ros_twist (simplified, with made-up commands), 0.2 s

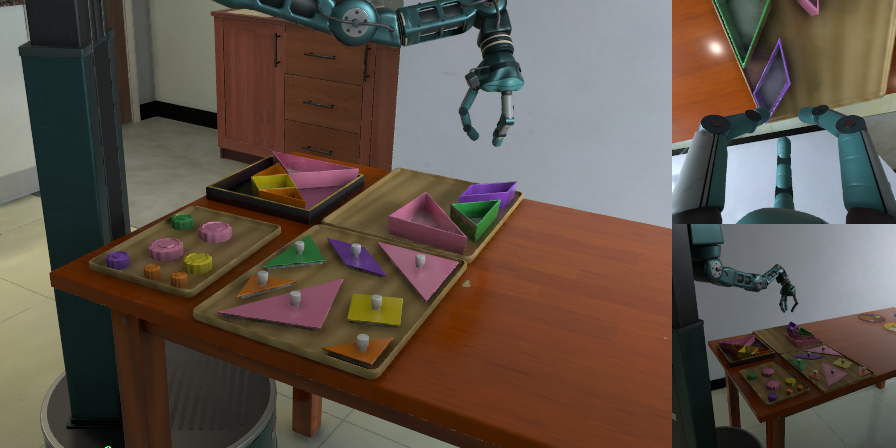R 684 -40 144, 0 0 -100, -24 97 0, 40, tips 0 -28 153, 25 14 152, -24 14 152. Base. Camera 285 -1364 530, 7 91 -40, 100 -6 4

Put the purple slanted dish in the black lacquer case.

twist: {linear: {x: 0.001, y: 0.000, z: -0.073}, angular: {x: 0.00, y: 0.00, z: 0.00}}
gripper: {position: 0.040}
thumb: {thumb_x: 0.000, thumb_y: 0.000, thumb_z: 0.000}
index: {index_x: 0.000, index_y: 0.000, index_z: 0.000}
middle: {middle_x: 0.000, middle_y: 0.000, middle_z: 0.000}
cmd_vel: {linear: {x: 0.000, y: 0.000}, angular: {z: 0.00}}
